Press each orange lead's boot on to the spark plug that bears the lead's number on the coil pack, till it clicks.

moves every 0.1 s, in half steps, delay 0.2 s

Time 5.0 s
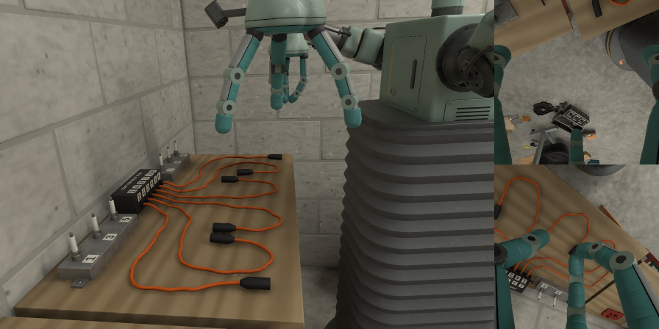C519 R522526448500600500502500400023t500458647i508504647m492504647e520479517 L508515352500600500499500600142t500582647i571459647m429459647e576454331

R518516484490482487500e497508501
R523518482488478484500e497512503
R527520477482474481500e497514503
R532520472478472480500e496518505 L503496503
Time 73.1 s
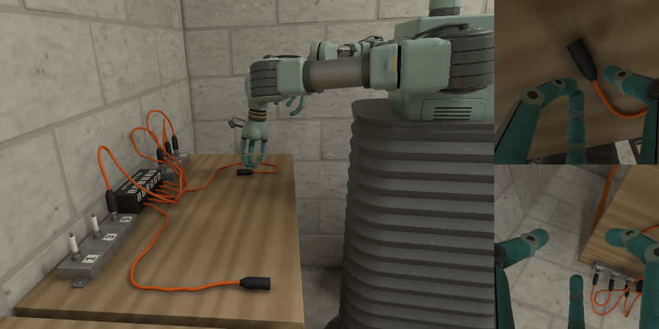C519 R536555581450583523463503407070t500457647i537522647m463521647e629507599 L498590513483599499499500600023t500541646i507496647m493496647e512516444

L502498496
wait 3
L502498496
hold
hold
L503514497t500496500i496502500m504502500
L503530497
L503540497t500496500
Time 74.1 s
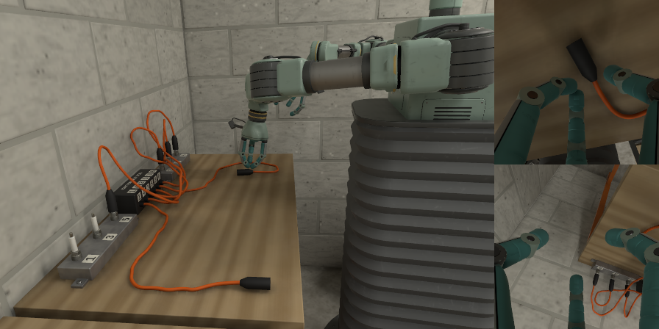C519 R536555581450583523463503407070t500457647i537522647m463521647e629507599 L498590513483598500499500600023t500541646i507496647m493496647e512516444

L503540499t500496500
L503528499t500496501
L503518499t500496500
Lt500495500
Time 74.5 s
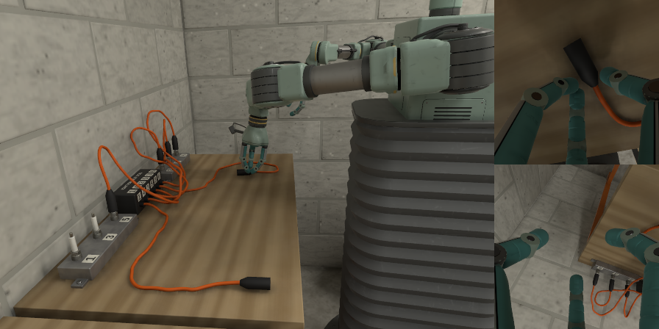C519 R536555581450583523463503407070t500457647i537522647m463521647e629507599 L499596513483599499499500600017t500536646i507498648m493497648e513521445

Lt500499499i496501498
Lt500495499i490504495m509504495
Lt500489497i483509489m517509489
Lt500483494i476512482m523513482
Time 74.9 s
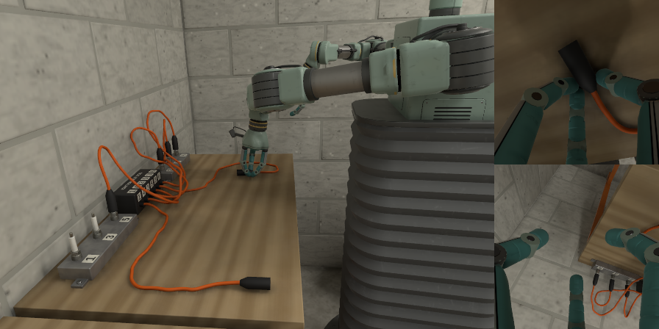C519 R536555581450583523463503407070t500457647i537522647m463521647e629507599 L499598513483598500499500600015t500532646i506498648m494497648e514521445

Lt500490496i482508487m518508488
Lt500493498i484507490m514504492
Lt500492497i482508488m517505490
hold
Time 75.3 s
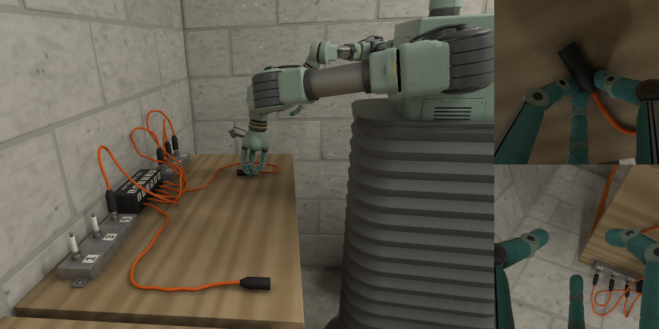C519 R536555581450583523463503407070t500457647i537522647m463521647e629507599 L499598513483598500499500600010t500528645i505499647m495502646e514522445

Lt500491497i481508488
hold
hold
Lt500491497m518505490
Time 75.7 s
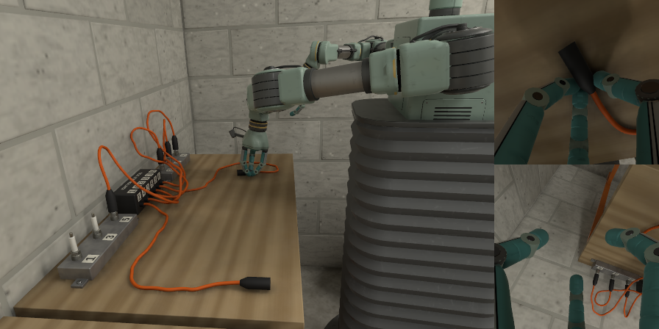C519 R536555581450583523463503407070t500457647i537522647m463521647e629507599 L499598513483598500499500600010t500528645i505499647m495502646e514522445

hold
L503496499i481509488
hold
Lt500491497
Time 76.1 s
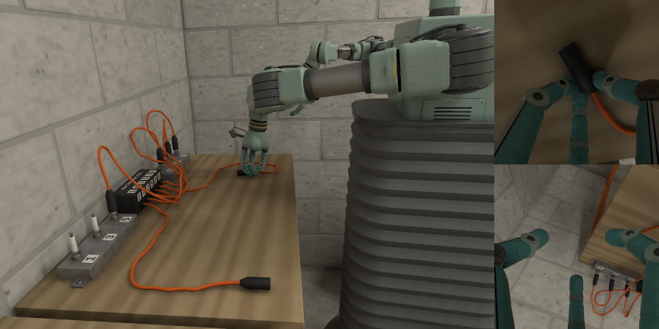C519 R536555581450583523463503407070t500457647i537522647m463521647e629507599 L499598513483598500499500600010t500528645i505499647m495502646e514521445

Lm518506489
Li480509487
hold
hold
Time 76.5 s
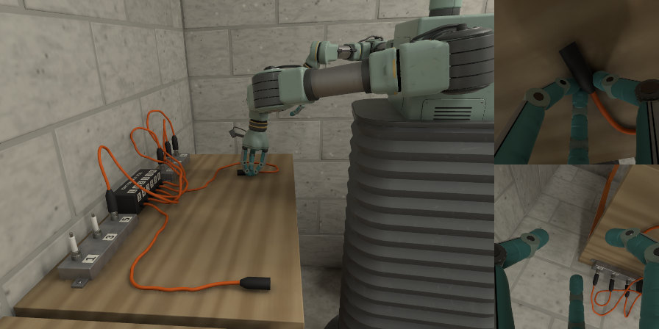C519 R536555581450583523463503407070t500457647i537522647m463521647e629507599 L499598513483598500499500600010t500528645i505500648m495502646e514521445

L502476496t500483493i473513479m526510481
L502450495t500477489i466517469m533514471
L495404487502496501500t500476489i465517469
L486368472504486502500i465517468m533514470e477402473
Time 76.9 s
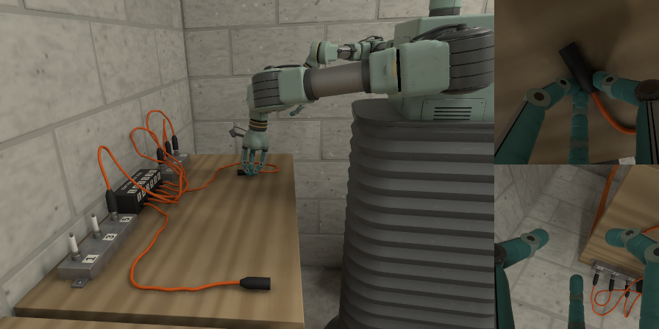C519 R536555581450583523463503407070t500457647i537522647m463521647e629507599 L499596513483598500499500600009t500527645i505500647m496503646e513520445

L465352439508462506500
L446360409516434514500
L431394383527406523500t500474487i462518463m536515465
L423428371537388531500t500471484i460520457m539516459
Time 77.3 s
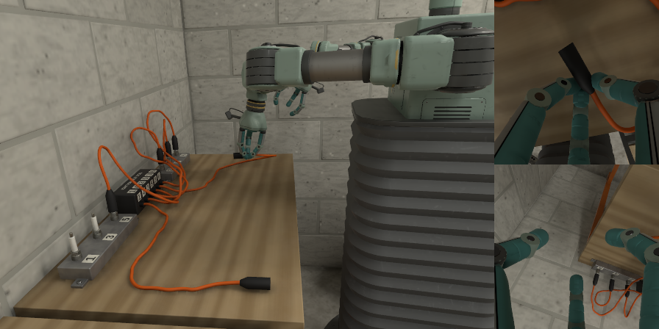C519 R536555581450583523463503407070t500457647i537522647m463521647e629507599 L495576507480598500484496599008t500525645i505501647m496504646e509504437

L424458369547380538500t500468481i457521451m541518454
L427474372555378544500
L430482376565382546500
L429484377573386547500
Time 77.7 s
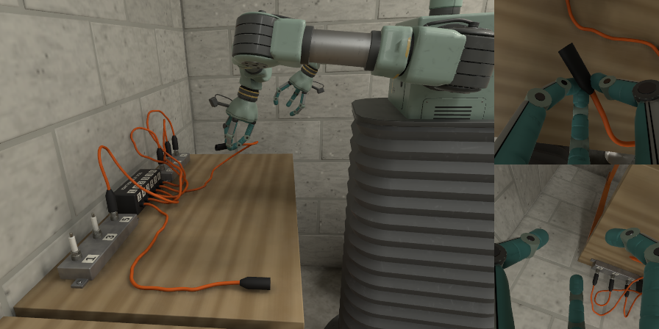C519 R536555581450583523463503407070t500457647i537522647m463521647e629507599 L482567488461592503435470570007t500524644i504501647m496504646e504492418

L429484377582392547500
L428484379589396546500e495542382
L428486379598404545500
L428486379605410544500
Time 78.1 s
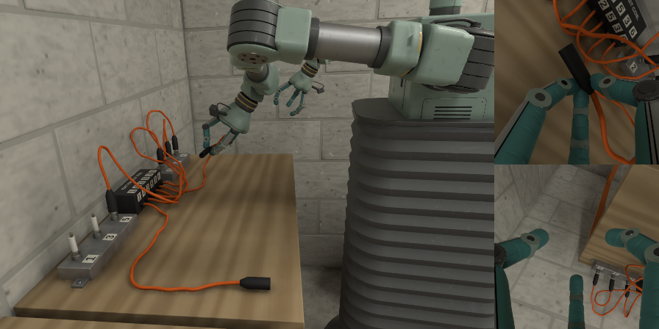C519 R536555581450583523463503407070t500457647i537522647m463521647e629507599 L470565469436577507424436508007t500524644i504501647m496504646e503492400

L427486378612418544500t500471484i459520456m540517458
L427486377617424542500t500477488i463518465m536514467
L426486374621434542500t500479490i465516469m533513471
L422484370626442542500t500475487i462518462m537515465e556602367
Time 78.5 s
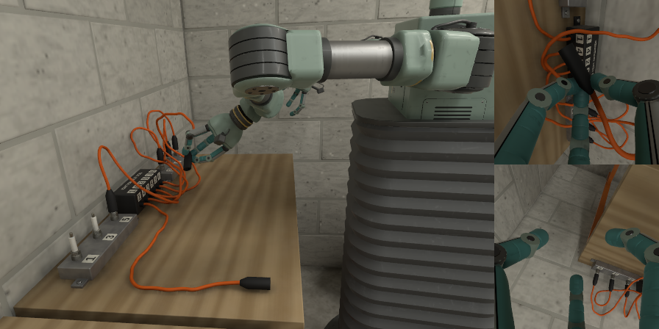C519 R536555581450583523463503407070t500457647i537522647m463521647e629507599 L458562452417555510451437440007t500524644i505501647m496504646e505506379

L409484360619454541500t500472484i459520456m539517459e563582375
L394484353606466537500t500469481i457521450m542518453e563558390
L371488361577480529500e548528420
L353494381548490519500i458521451e523508462
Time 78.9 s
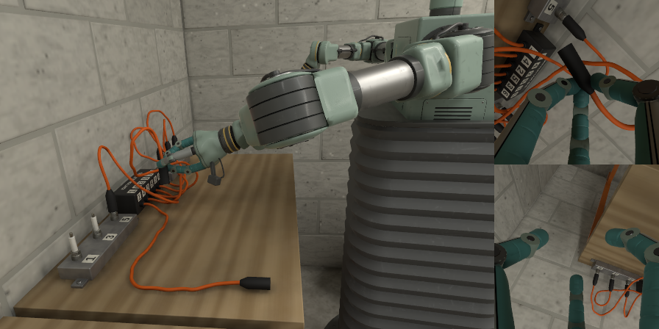C519 R536555581450583523463503407070t500457647i537522647m463521647e629507599 L444560432405528511483481403007t500524644i504501647m496504646e514520360

L346504422526496511500e493498512
L351514461t500470482e470506553
L386522492504500502500
L424526504
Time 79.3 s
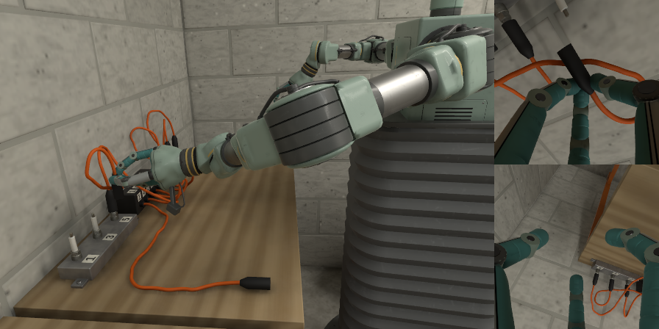C519 R536555581450583523463503407070t500457647i537522647m463521647e629507599 L422560416402518512488502401007t500524644i504501647m496504646e516521356

L461520505
hold
Lt500474486i461519460m538516462
L500498500t500479490i465517468m534513471
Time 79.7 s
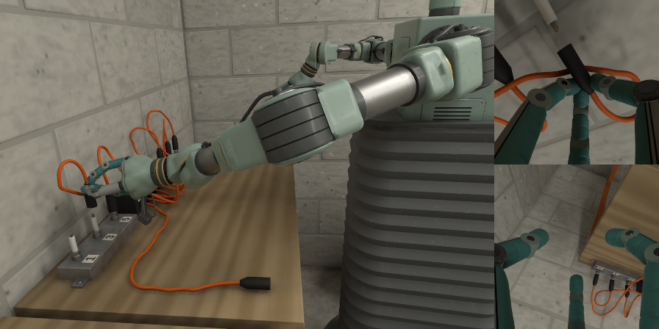C519 R536555581450583523463503407070t500457647i537522647m463521647e629507599 L412564417402518512488502401007t500524644i504501647m496504646e513523363

hold
hold
hold
hold
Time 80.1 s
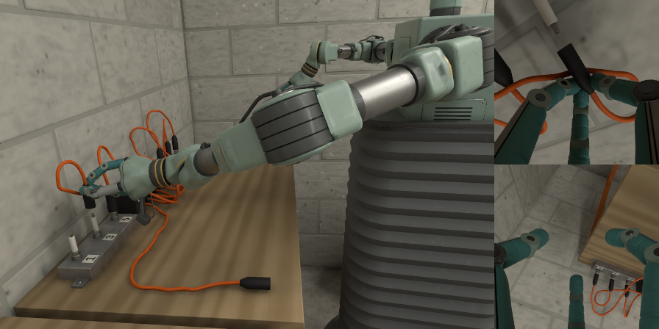C519 R536555581450583523463503407070t500457647i537522647m463521647e629507599 L412564417402518512488502401007t500525645i504500647m496504646e513523363

hold
L502498501
hold
L502498501
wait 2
L503500497496500498500
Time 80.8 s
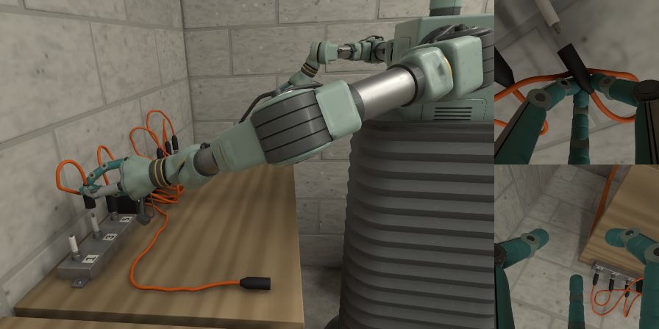C519 R536555581450583523463503407070t500457647i537522647m463521647e629507599 L412564418402518512488502401007t500525645i504500647m496504646e513524363

L504502495493500497500
L504504495489502495500
L504506495489502495500
L503510497
L503516497
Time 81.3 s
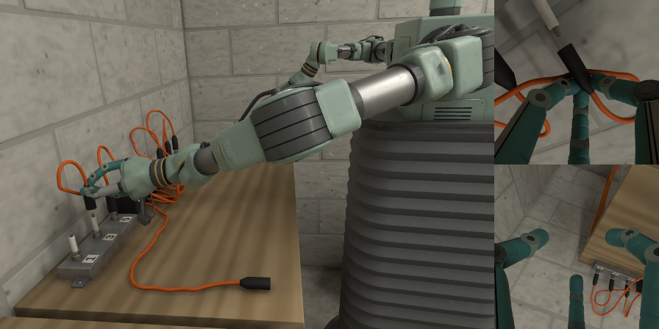C519 R536555581450583523463503407070t500457647i537522647m463521647e629507599 L412565417403520512488498401007t500525645i504500647m496504646e513523363

L503520499
L503526499m534514470
L503528499
L503532499
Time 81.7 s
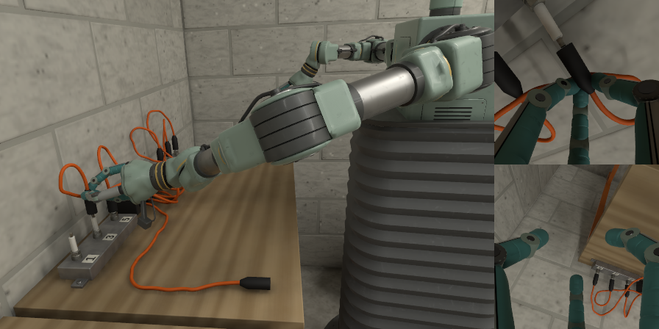C519 R536555581450583523463503407070t500457647i537522647m463521647e629507599 L412568417403521511487496401007t500525645i504500648m496503646e512524364

L503532497t500477489
L503534499
L505536498
L507542499t500473486i462521461m538517463e499522517
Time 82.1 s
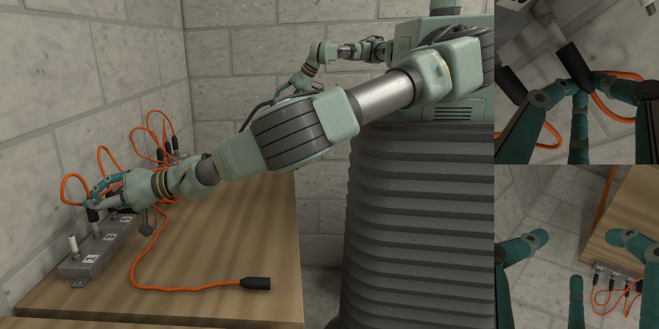C519 R536555581450583523463503407070t500457647i537522647m463521647e629507599 L412573417403520511488496401008t500526645i504499648m495502647e513527365

L509550500t500469483i460523455m541518457
L507548499t500466480i458524449m543520451
L509552500
L509554500
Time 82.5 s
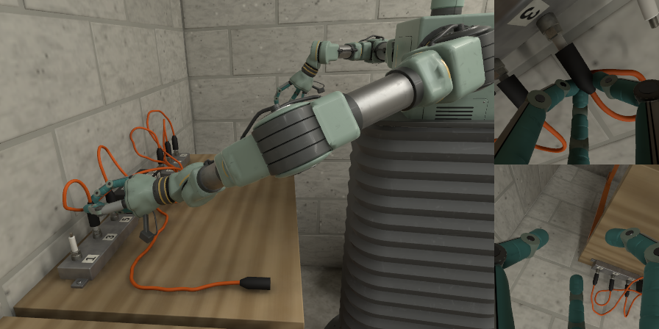C519 R537555581450583523463503407070t500457647i537522647m463521647e629507599 L412575417402518511488495401008t500527645i503498648m495502647e513530367

L507552499i459524450
hold
hold
hold
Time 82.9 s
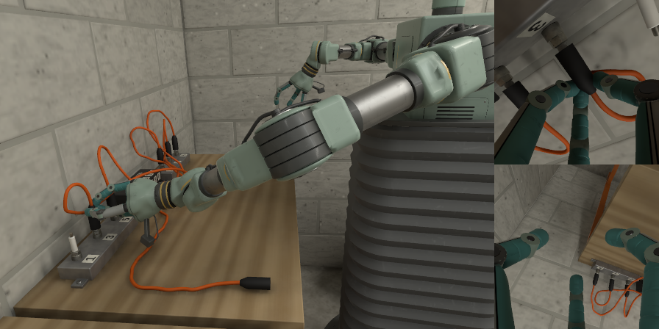C519 R537555581450583523463503407070t500457647i537522647m463521647e628507599 L412577417402517511488494401008t500527645i502498647m494503647e513531368

L507526499
L504512500
L503498499
L500488500
L500486500502500495500
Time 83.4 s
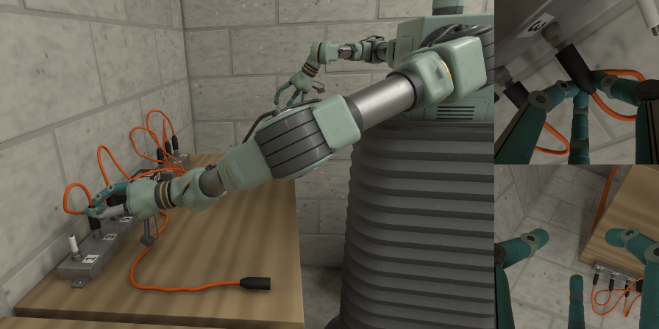C519 R537555581450583523463503407070t500457647i537522647m463521647e628507599 L412577417402518511488494401008t500527645i502498647m494503647e513531367

hold
hold
hold
hold
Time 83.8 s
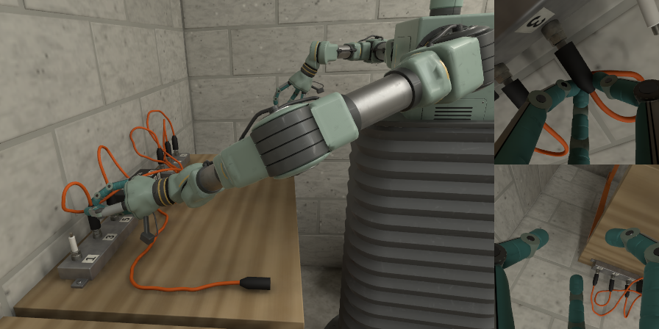C519 R536555581450584523463503407070t500457647i537522647m463521647e629507599 L412577417403521511488495401007t500526645i502499647m495503647e513529366

hold
Lt500484492i470518470m532512472
Lt500521499i503498498m498493500
Lt500522499i504497499
Lt500524499
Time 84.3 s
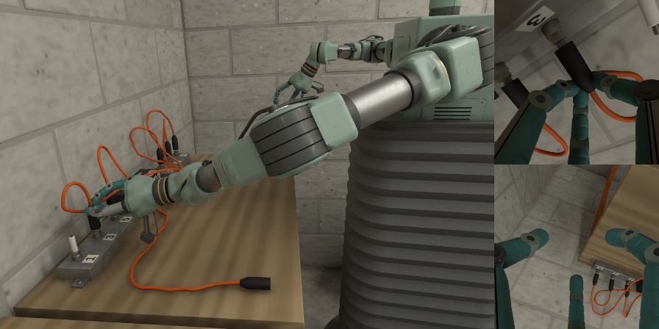C519 R536555581450583523463503407070t500457647i537522647m463521647e629507599 L412576417403521511488495401009t500527645i503499647m495504646e513529366

Lt500507501
Lt500496502
Lt500492502
L503500499t500494501
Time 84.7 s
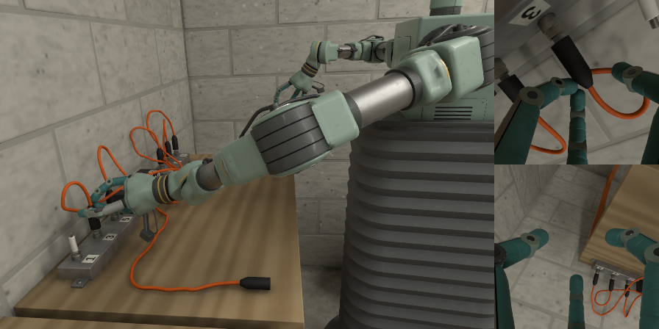C519 R536555581450583523463503407070t500457647i537522647m463521647e629507599 L412575417403521511488495401027t500549645i507496646m492497647e513529366

Lt500497501
hold
hold
hold
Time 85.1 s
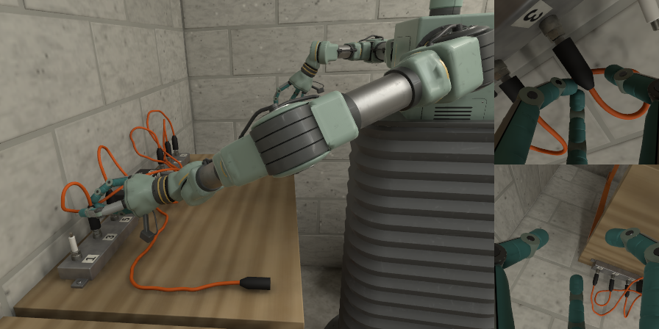C519 R536555581450583523463503407070t500457647i537522647m463521647e629507599 L412576417403521511488495401023t500542647i507496646m492497647e513529366

L520494498
L544490495e509492475
L586482487500500496500e522480444
L624470476500500491500e535468419
L649460458498500469500
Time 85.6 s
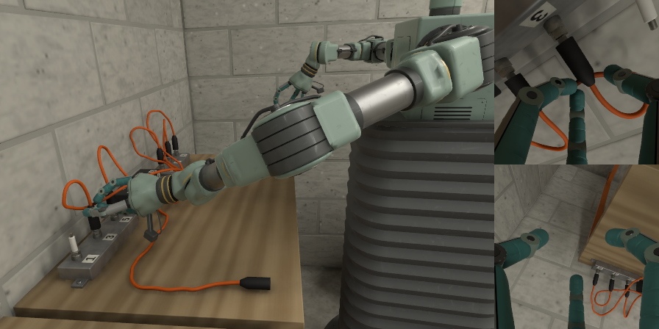C519 R536555581450583523463503407070t500457647i537522647m463521647e629507599 L417575417403522511488495401023t500542647i507496647m492496647e514528363

L659450441495500446500
L649450434493500425500
Re494502499 L635458435491500415500e551376422
L620464439493500412500e543376447
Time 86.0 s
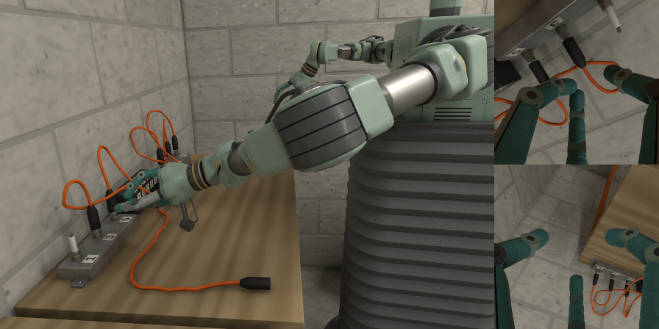C519 R536555581450583523463503407070t500457647i537522647m463521647e629507599 L439569409410542510488496401023t500542647i507496647m492496647e522516346

L613472440491500411500
L612478438492498409500
L615486437492498407500
L618496434492498403500
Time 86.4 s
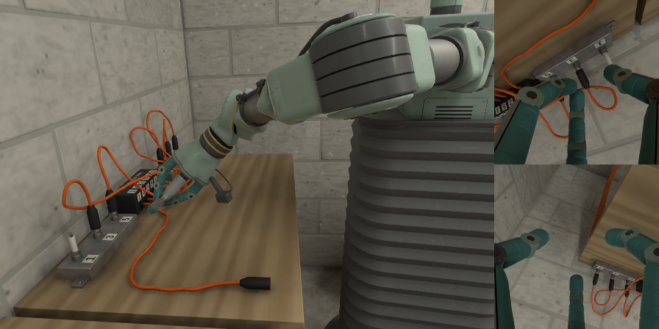C519 R536555581450583523463503407070t500457647i537522647m463521647e629506599 L457566400437577506487497401023t500542647i507496647m492496647e529499338

L624506432493498396500
L626530431492498398500
L624560430491498405500e489512510
L606590442493498425500e489546504
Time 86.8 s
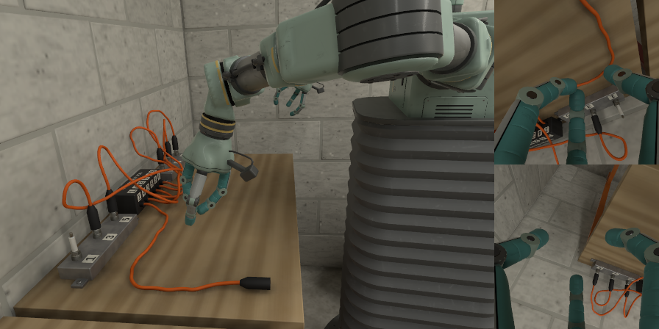C519 R536555581450583523463503407070t500457647i537522647m463521647e629506599 L477568389483598501488499401023t500542647i507496647m492496647e532493337

L581612455496498450500
L551606472
L529586484
L514554493
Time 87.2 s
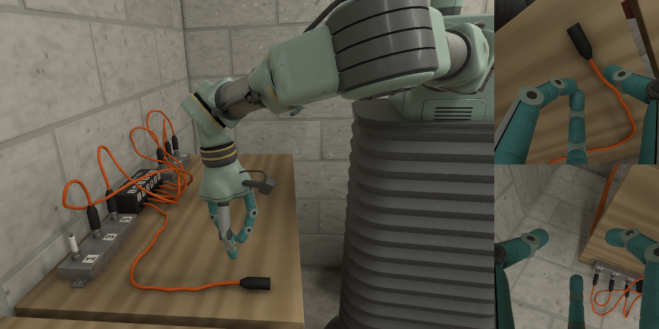C519 R536555581450583523463503407070t500457647i537522647m463521647e629507599 L492583382516599499489501401023t500542647i507496647m492496647e531500337

L505528498
hold
hold
hold
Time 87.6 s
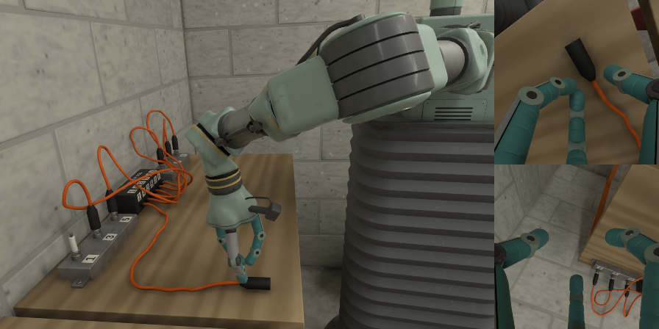C519 R536555581450583523463503407070t500457647i537522647m463521647e629507599 L493590381517599499489500401023t500542647i507496647m492496647e530503337

hold
L501512498t500495500i496502500m504502500
L501528498498498499500
L500538500t500495500
L502538501t500495500
